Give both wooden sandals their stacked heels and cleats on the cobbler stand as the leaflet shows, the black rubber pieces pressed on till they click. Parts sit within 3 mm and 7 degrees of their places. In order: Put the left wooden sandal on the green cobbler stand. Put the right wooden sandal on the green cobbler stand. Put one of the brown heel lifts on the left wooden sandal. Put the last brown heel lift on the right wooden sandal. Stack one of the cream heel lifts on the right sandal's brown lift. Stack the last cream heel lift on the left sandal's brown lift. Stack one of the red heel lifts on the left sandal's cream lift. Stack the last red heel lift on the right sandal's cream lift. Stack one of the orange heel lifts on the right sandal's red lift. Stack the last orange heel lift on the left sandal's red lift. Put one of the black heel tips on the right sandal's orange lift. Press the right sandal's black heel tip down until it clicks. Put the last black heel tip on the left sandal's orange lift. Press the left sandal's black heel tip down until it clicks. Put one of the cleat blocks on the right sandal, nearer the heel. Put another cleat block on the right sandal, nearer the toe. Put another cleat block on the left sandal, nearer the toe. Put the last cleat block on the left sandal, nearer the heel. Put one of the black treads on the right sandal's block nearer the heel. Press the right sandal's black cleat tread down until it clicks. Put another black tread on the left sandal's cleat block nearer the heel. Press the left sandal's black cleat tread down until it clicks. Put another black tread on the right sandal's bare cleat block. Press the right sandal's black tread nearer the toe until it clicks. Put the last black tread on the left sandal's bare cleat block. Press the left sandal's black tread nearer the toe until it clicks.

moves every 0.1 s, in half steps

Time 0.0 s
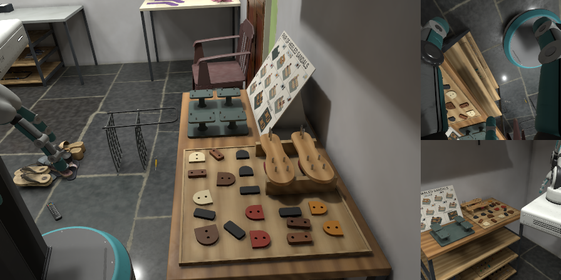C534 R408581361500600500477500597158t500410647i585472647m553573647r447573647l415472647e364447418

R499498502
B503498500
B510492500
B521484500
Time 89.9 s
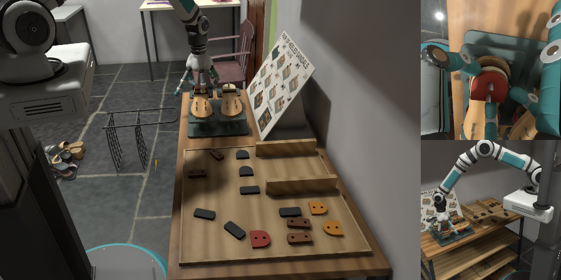C534 R486635546500600500572500431053t500466636i605466636m522528636r479528636l396466637e444500488

R498496499i507498494m499500500
R498494499i504499496l494498495
R499494497i503499497
R499494497i502499498
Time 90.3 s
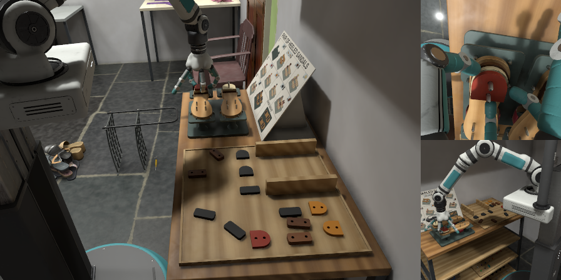C534 R486635546500600500572500431053t500465636i610464631m521528636r479528636l389464631e444499488

R499494497i502499498l499500499
R498492499
R500486493
R502474485
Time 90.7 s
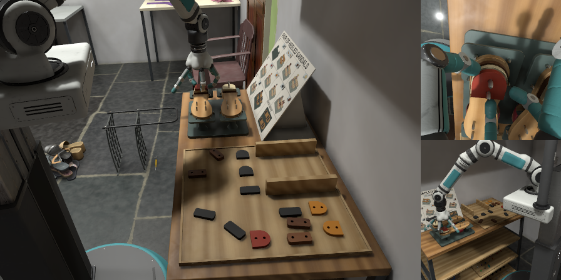C534 R486634546500600500572500431053t500465636i612463629m521528636r479528636l388464630e443498487

R508462463500494500500t500499501m500501501r500501501
R515460432500488500500
R521464403500484500500
R525474384500482500500
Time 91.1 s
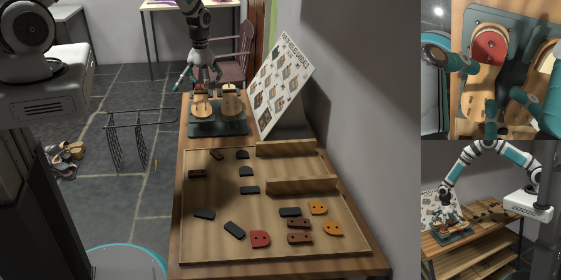C534 R489626533500600500577500436055t500465637i613463629m521529637r479529637l387464629e444488479

R525482375499480502500
R527488372499480502500
R527494372498480499500
R527498372498480499500
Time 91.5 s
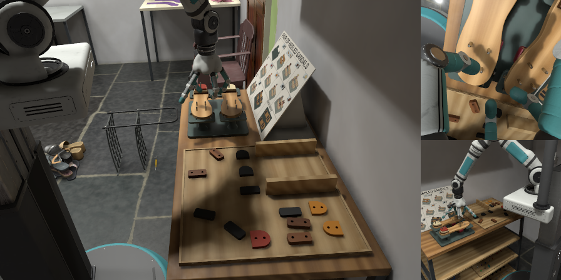C534 R494624506500600501586500448055t500465637i613463629m521529637r479529637l387464629e448480466

R527500372498480499500
R527502372500480500500
R527504372500478500500
R529506373498478499500
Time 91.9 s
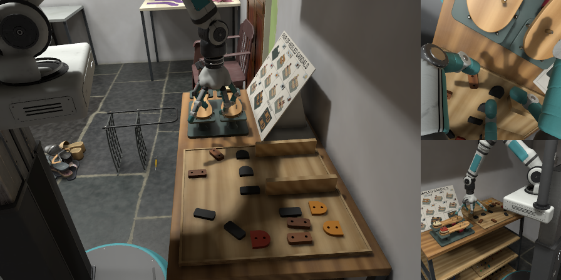C534 R500625479500600501593500462055t500465637i613463629m521529637r479529637l387464629e452476453

R526508374498480499500
R526510374498480499500
R527512372498480499500
R527514372497480501500
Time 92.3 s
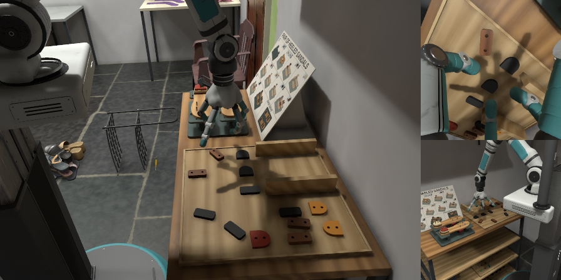C534 R506627452500600501597500477055t500465637i613463629m521529637r479529637l387464629e457475439

R526516374497480501500
R528518375498480499500
R528518375498480499500
R528520375498478499500
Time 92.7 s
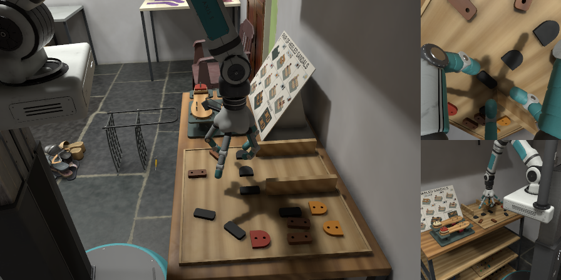C534 R512631425500600500600500492055t500465637i613463629m521529637r479529637l387464629e463479424

R528524375498478499500
R528526375500480500500
R529530377500480500500
R529534377498480499500
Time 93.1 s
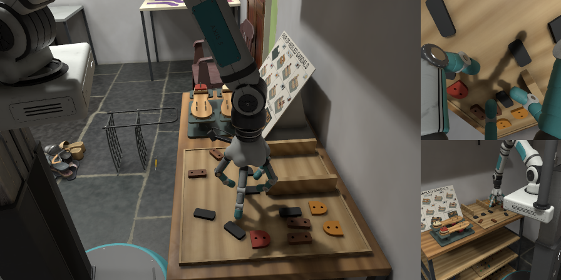C534 R517637399500600501600500507055t500465637i613463629m521529637r479529637l387464629e467486408

R525538387498482499500
R523542399498484499500
R516544423498488499500
R509540454498492499500
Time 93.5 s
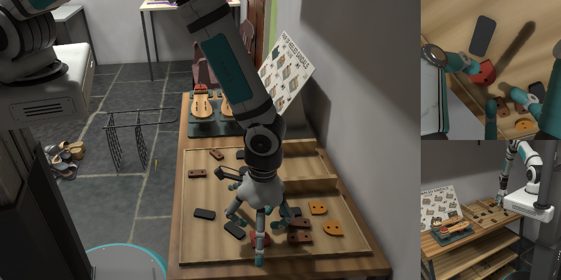C534 R522646377500600501598500519055t500465637i613463629m521529637r479529637l387464629e471497396

R505526480
R500510496
hold
hold
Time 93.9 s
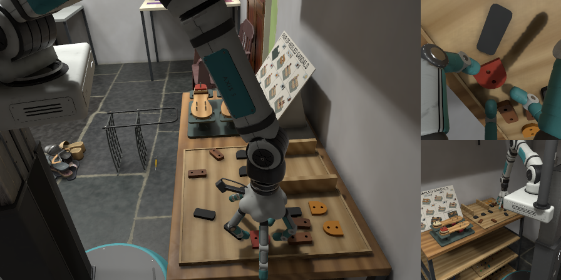C534 R523650375500600501598500521055t500465637i613463629m521529637r479529637l387464629e472501394

hold
hold
hold
R499498502
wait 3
R497514501
